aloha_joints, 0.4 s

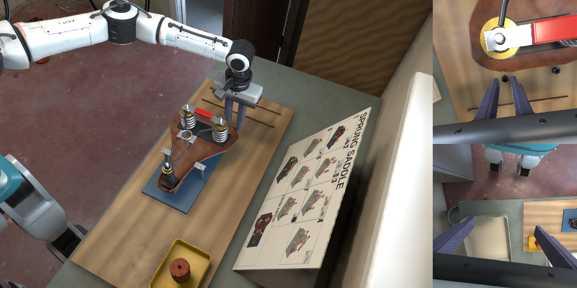R joints 130 14 -91 94 -51 96 -98, 342 -6 389, 0 0 -100, 0 100 0, 128. L joints 54 76 -60 56 86 -81 78, 398 668 57, 0 0 -100, -98 -18 0, 24. Torso joints 384. Base. Camera 746 100 870, -34 47 -81, 79 61 2
[0.942, 1.323, -1.042, 0.969, 1.500, -1.420, 1.367, 0.19, 2.267, 0.250, -1.583, 1.645, -0.884, 1.673, -1.714, 1.00, 0.384, 0.000, 0.000, 0.000]

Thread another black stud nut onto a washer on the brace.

[0.969, 1.324, -1.095, 0.966, 1.520, -1.400, 1.369, 0.19, 2.268, 0.249, -1.582, 1.642, -0.883, 1.675, -1.715, 1.00, 0.383, 0.000, 0.000, 0.000]
